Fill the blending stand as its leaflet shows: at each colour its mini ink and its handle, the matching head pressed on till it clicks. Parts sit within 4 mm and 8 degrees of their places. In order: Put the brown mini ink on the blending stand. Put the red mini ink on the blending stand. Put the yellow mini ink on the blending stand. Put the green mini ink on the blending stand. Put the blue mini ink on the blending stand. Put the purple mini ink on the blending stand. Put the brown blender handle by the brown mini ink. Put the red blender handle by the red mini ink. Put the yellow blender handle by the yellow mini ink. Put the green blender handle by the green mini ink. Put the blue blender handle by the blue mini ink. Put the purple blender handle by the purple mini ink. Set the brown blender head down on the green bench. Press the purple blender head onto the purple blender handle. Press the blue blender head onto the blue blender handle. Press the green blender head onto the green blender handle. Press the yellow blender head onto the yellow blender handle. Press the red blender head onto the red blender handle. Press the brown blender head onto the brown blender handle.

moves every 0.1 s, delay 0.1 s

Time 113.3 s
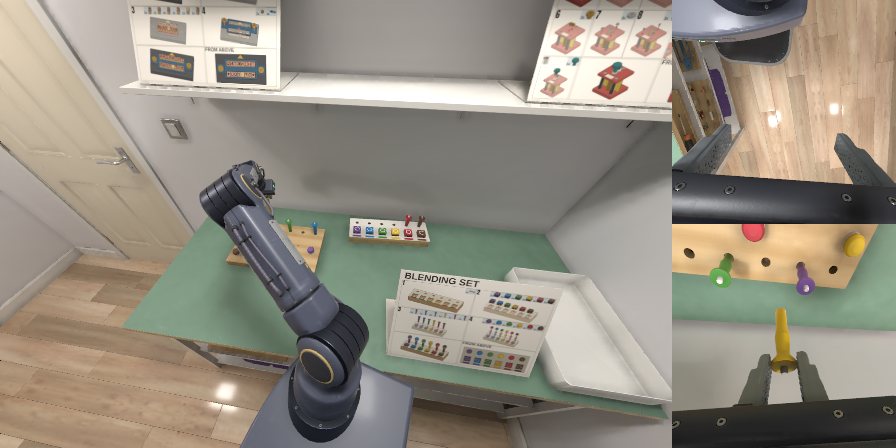C546 R433651436496585553400500494026e453569335 L410627211500600500461500408110e461538159 E433546

R558496500
R558497500500502500500
R557498499500502500500
R557498499500502500500
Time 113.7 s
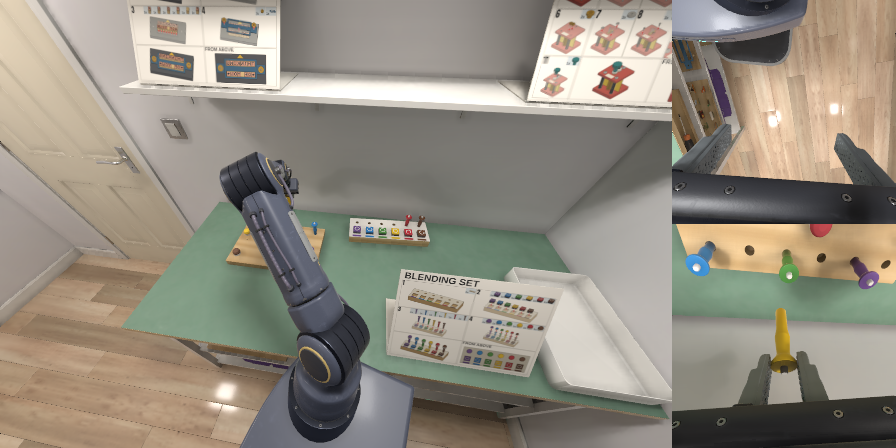C546 R457650436498585553400500497026e466561337 L410627211500600500461500408110e460538159 E433546

R555498499499502500500
R557498499
R555499499500502500500
R556499499
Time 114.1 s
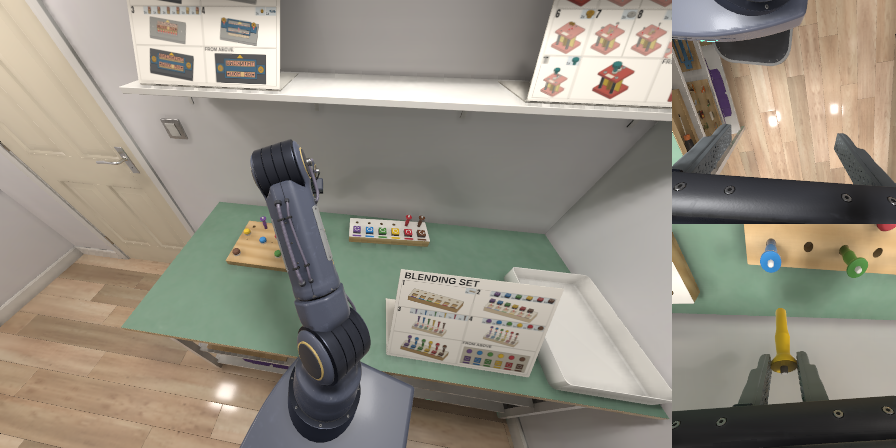C546 R481650436500585553400500499026e480557340 L410627211500600500461500408110e460538159 E433546

R555499499500502500500
R557499499
R556500499500502500500
R556500499
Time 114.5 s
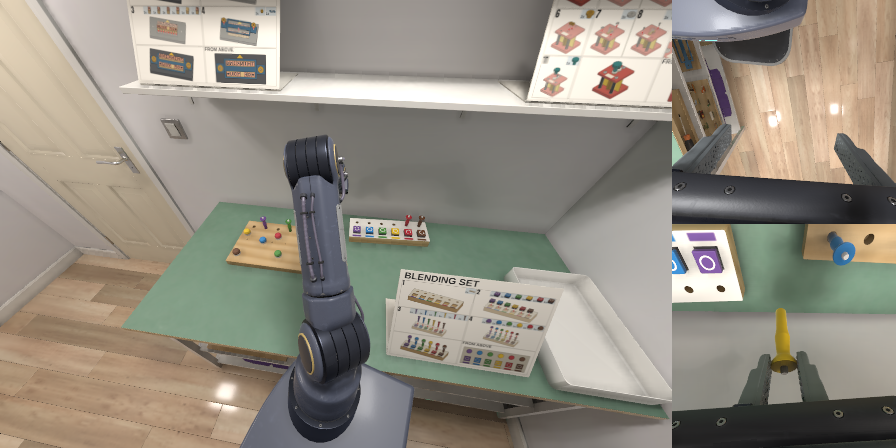C546 R505650436501585553400500502026e494555342 L410627211500600500461500408110e460538159 E433546

R555502499500501500500
R556502499500502500500
R557504498
R556505499501502500500
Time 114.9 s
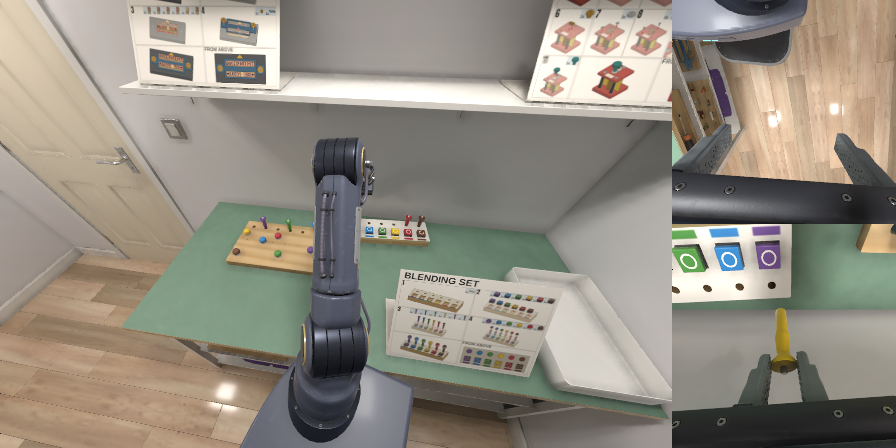C546 R528651436502585552400500504026e506558344 L410627211500600500461500408110e460538159 E433546

R555507499
R555509499500502500500
R555512499500502500500
R553517499
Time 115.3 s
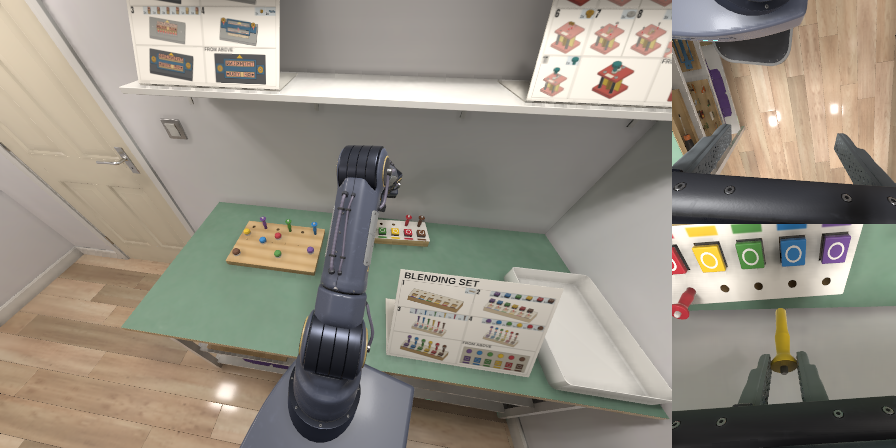C546 R551656437504585552400500507026e517564348 L410627211500600500461500408110e460538159 E433546

R548523499500502500500e525526512
R541528499e522528512
R527528499e517524509
R513524498501501500500
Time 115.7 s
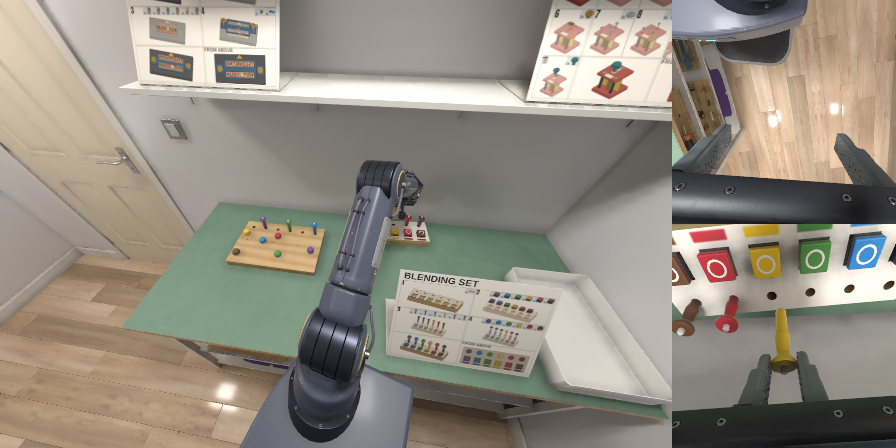C546 R569668436504585552400500508026e527575352 L410627211500600500461500408110e460538159 E433546

R504513498
hold
hold
hold
hold
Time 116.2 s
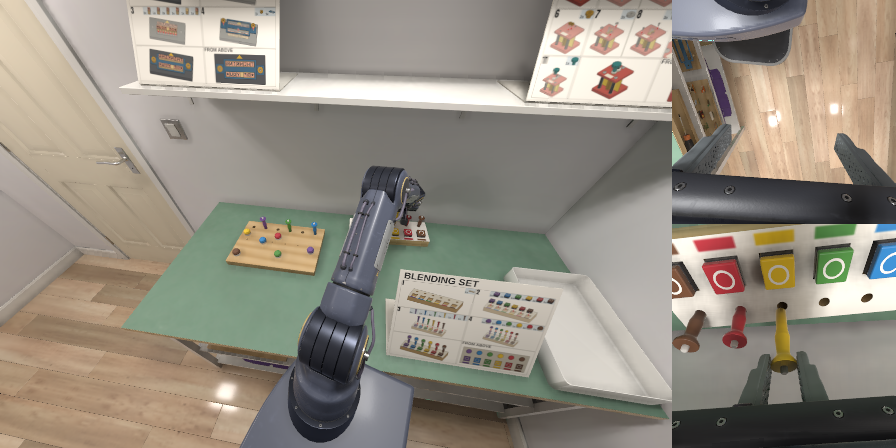C546 R570671436505585553400500509026e529577353 L410627211500600500461500408110e460538159 E433546

hold
R499499499
R498499500
hold
R500499499
hold
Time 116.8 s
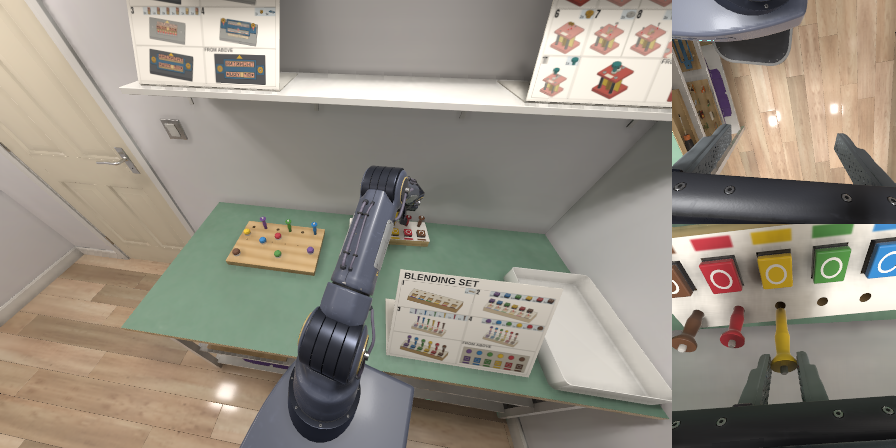C546 R569671436505585553400500509026e528577353 L410627211500600500461500408110e460538159 E433546

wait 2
R499501498
R499503497
R500505498
R500505499
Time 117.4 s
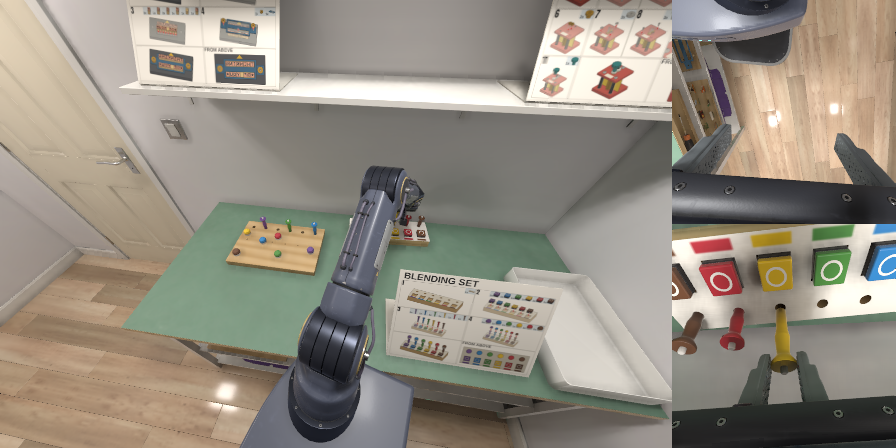C546 R569672436505585553400500509026e529578353 L410628211500600500461500408110e460538159 E433546

R500504499
R500503499
R500504499
R499505499
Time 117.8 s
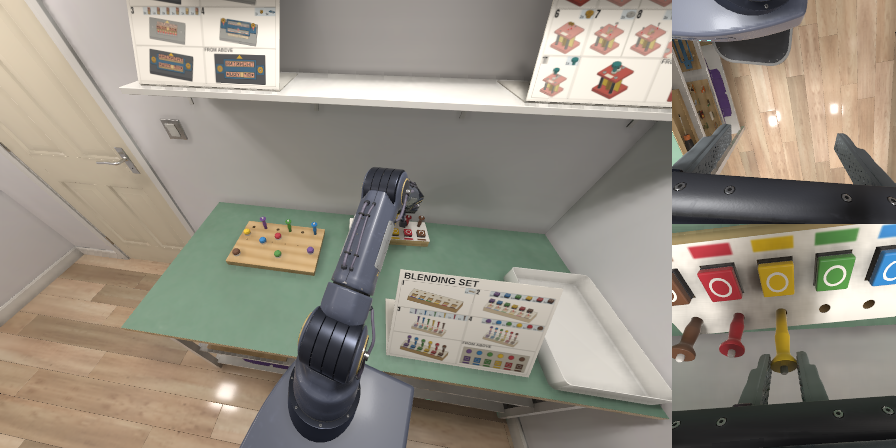C546 R569674436505585553400500509026e530579354 L410628211500600500461500408110e460538159 E433546

R499504499
R500504499
R500504499
R500504499
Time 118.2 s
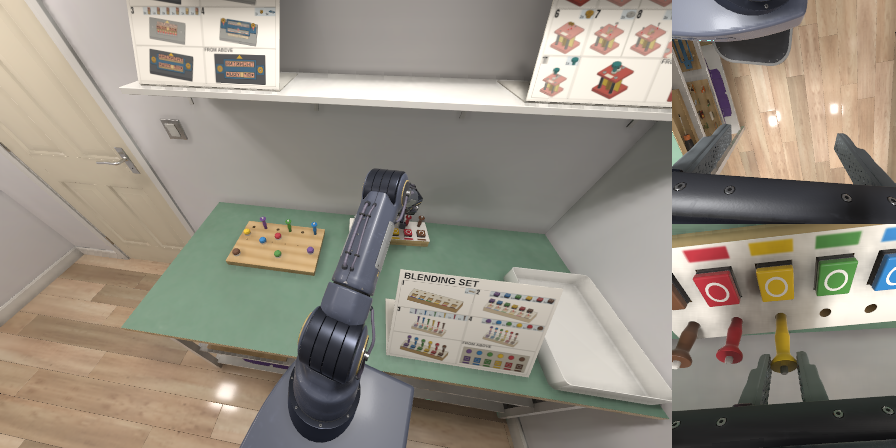C546 R569677436505585553400500509026e530580354 L410628211500600500461500408110e460538159 E433546

R500504499
R500504499
R500504499
R500504499
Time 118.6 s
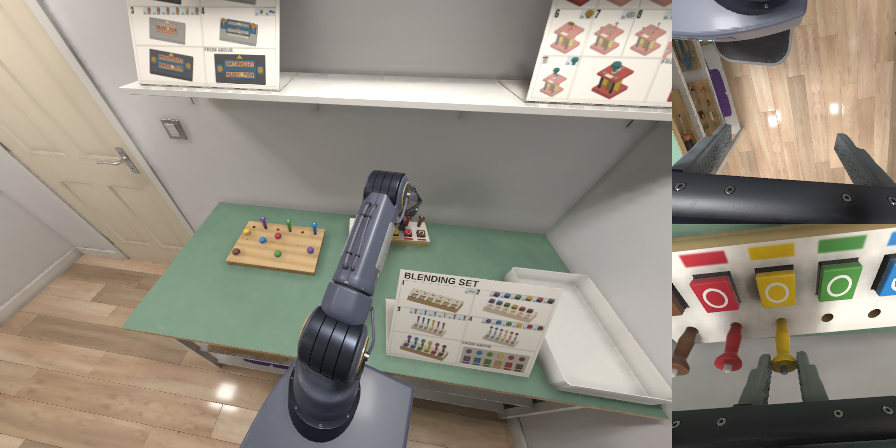C546 R569679436505585553400500509026e530582354 L410627211500600500461500408110e460538159 E433546

R500504499
R500503499
hold
hold
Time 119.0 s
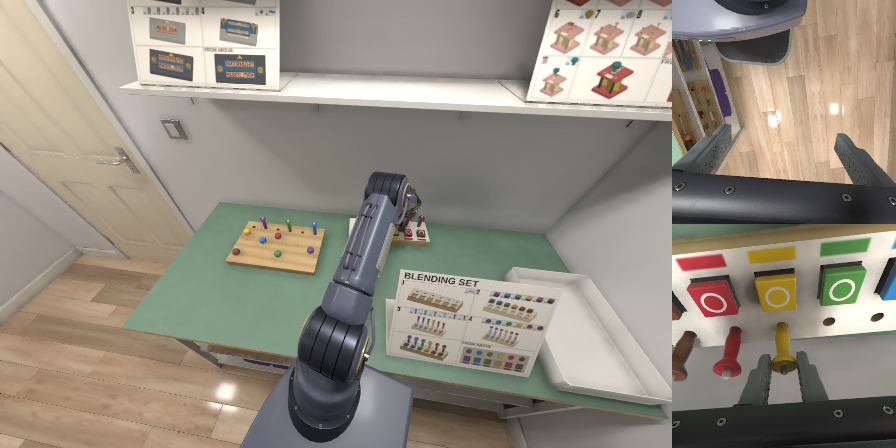C546 R569680436505585553400500509026e531583355 L410628211500600500461500408110e460538159 E433546

R500501499500500499516
hold
R500501499500500500500
hold
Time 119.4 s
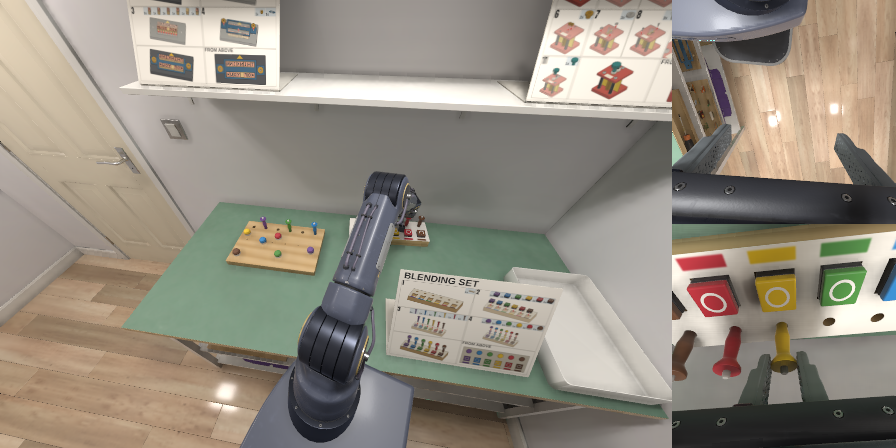C546 R569680436505585553400500509026e531582355 L410628211500600500461500408110e460538159 E433546

hold
hold
hold
hold
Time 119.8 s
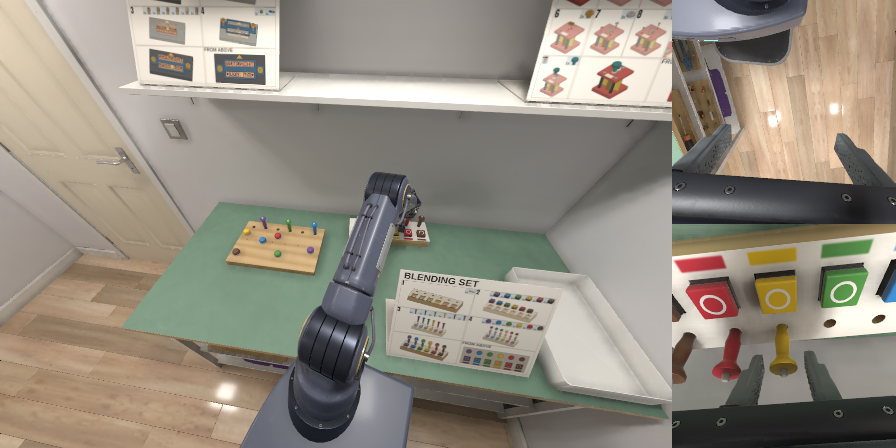C546 R569681436505585553400500509042e531583355 L410627211500600500461500408110e460538159 E433546

hold
R500489499
R499477499
R493466498
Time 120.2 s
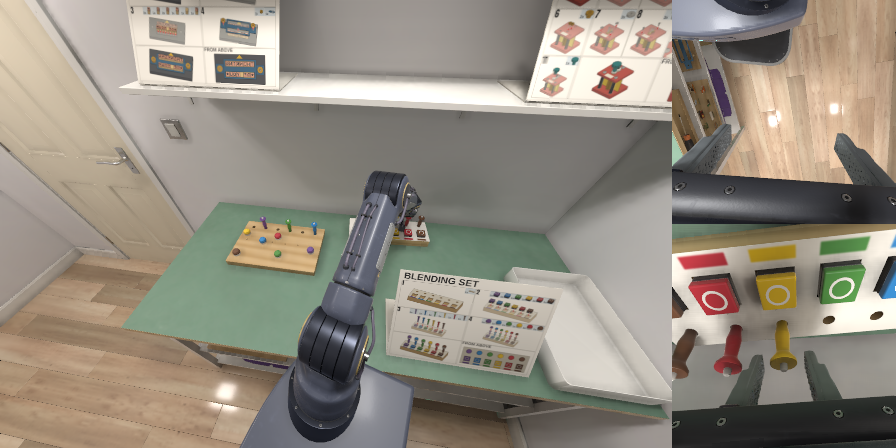C546 R569676436505585553400500509042e530580354 L410627210500600500461500408110e460538159 E433546

R484465497499500500500
R468474497497500500500
R453487496495500500500
R447496496494500500500
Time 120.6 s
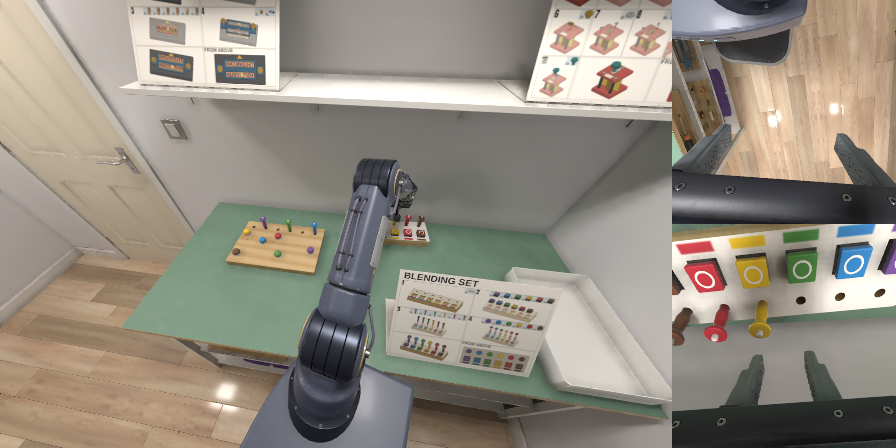C546 R556666435505587550400500509042e520570352 L410628211500600500461500408110e460538159 E433546

R446497496495500501500
R446498495495500501500
R446498494494500501500
R446498495494500500500
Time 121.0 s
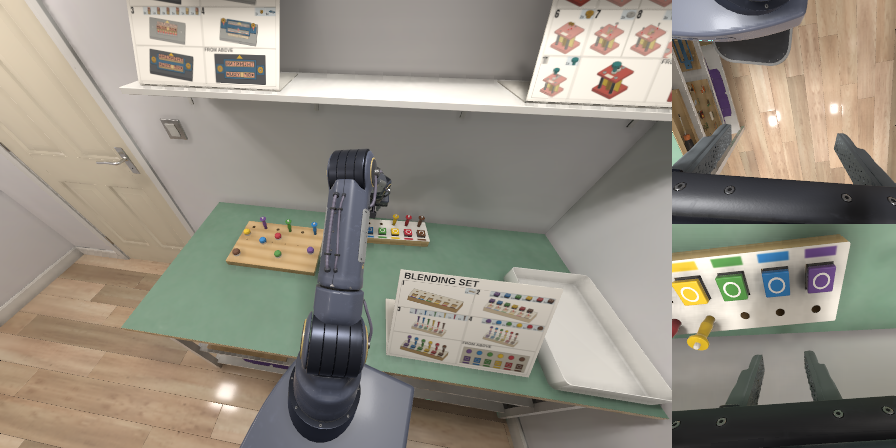C546 R534665433504590542400500509042e506566351 L410628211500600500461500408110e460538159 E433546

R446499495495500500500
R445500495495500501500
R446499495494500501500
R447499495494499501500
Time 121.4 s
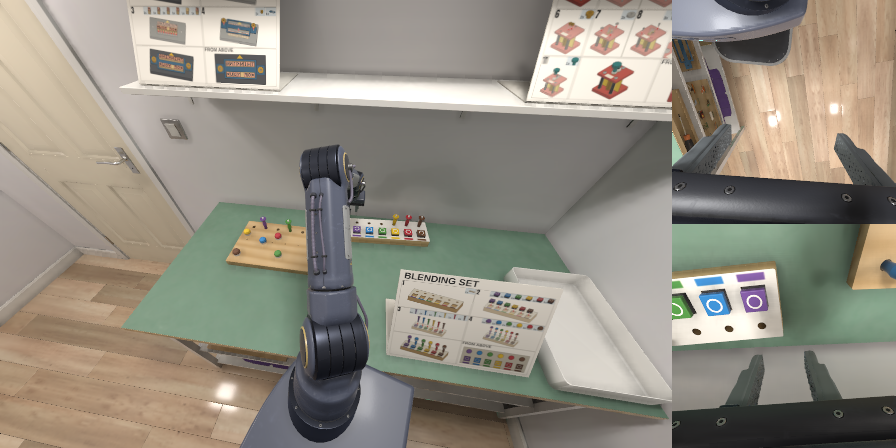C546 R511665432503594535400500509042e492564350 L410628211500600500461500408110e460538159 E433546

R446500495495499501500e466504497
R446500495495500500500e466506497
R445501495495500500500
R447501495495500501500
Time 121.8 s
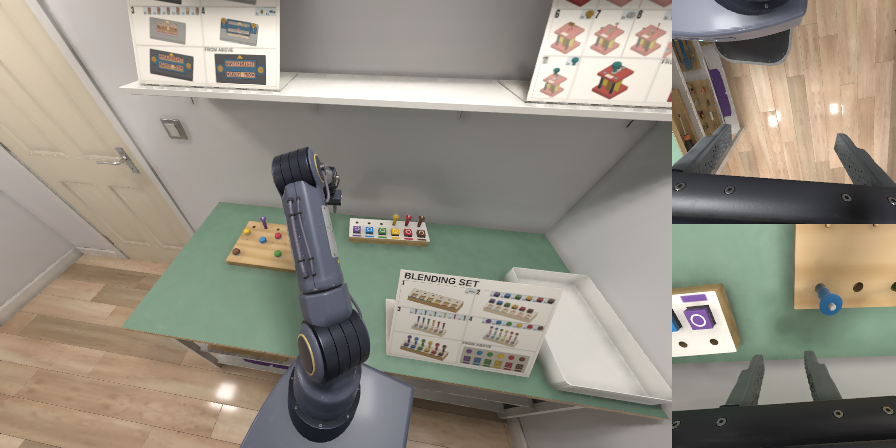C546 R488666430503596528400501509042e479566349 L410628211500600500461500408110e460538159 E433546

R446501494494500501500
R448502495495500500500
R446504495495500501500
R448505495495500501500
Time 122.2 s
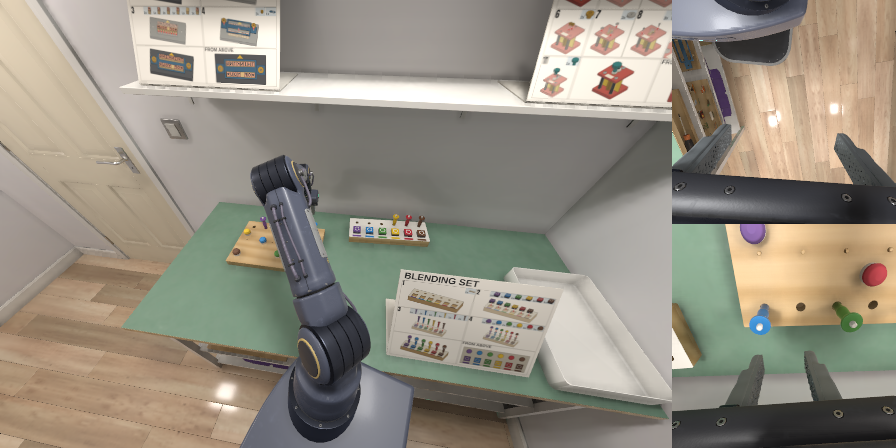C546 R465667428502598520400501509042e468572348 L410628211500600500461500408110e460538159 E433546

R451507494495500501500
R463510495496499501500
R475511497
R489507499499500500500
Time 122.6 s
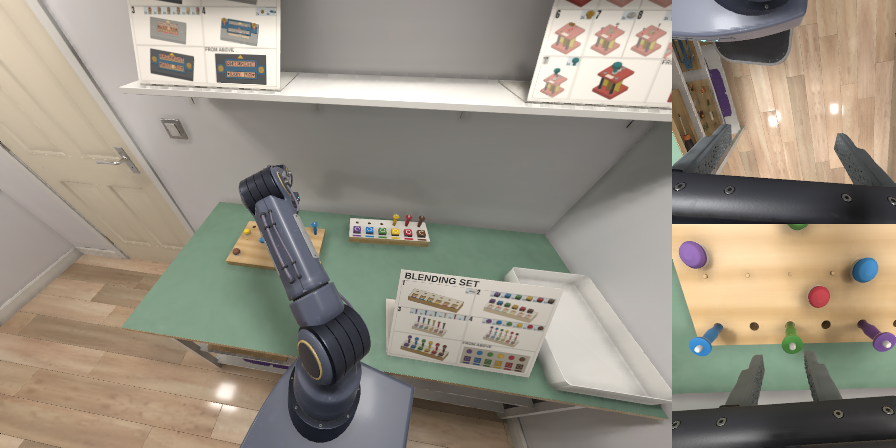C546 R448671427501599514400500508042e462579349 L410628211500600500461500408110e461538159 E433546

hold
hold
hold
hold
